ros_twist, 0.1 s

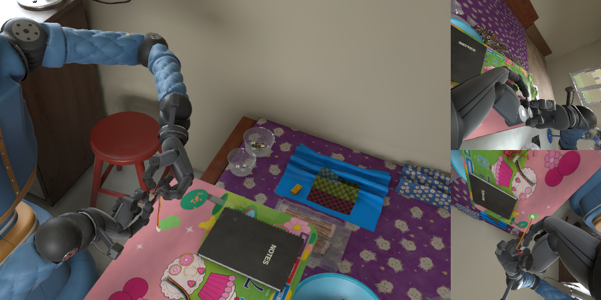R 578 52 468, 17 98 9, -7 11 -99, 0, tips 17 37 108, 25 54 109, 6 45 64, -13 42 57. L 586 62 473, -18 -98 -5, -90 14 40, 0, tips 17 -33 108, 25 -54 109, 6 -45 64, -14 -43 57. Camera 963 -453 1254, -28 64 -72, 90 43 4

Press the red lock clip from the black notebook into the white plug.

right_twist: {linear: {x: 0.000, y: 0.000, z: 0.000}, angular: {x: 0.00, y: 0.00, z: 0.00}}
right_gripper: {position: 0.000}
right_thumb: {thumb_x: 0.000, thumb_y: 0.000, thumb_z: 0.000}
right_index: {index_x: 0.000, index_y: 0.000, index_z: 0.000}
right_middle: {middle_x: 0.000, middle_y: 0.000, middle_z: 0.000}
right_ring: {ring_x: 0.000, ring_y: 0.000, ring_z: 0.000}
left_twist: {linear: {x: -0.001, y: -0.021, z: -0.002}, angular: {x: 0.02, y: 0.05, z: 0.00}}
left_gripper: {position: 0.000}
left_thumb: {thumb_x: 0.000, thumb_y: 0.000, thumb_z: 0.000}
left_index: {index_x: 0.000, index_y: 0.000, index_z: 0.000}
left_middle: {middle_x: 0.000, middle_y: 0.000, middle_z: 0.000}
left_ring: {ring_x: 0.000, ring_y: 0.000, ring_z: 0.000}
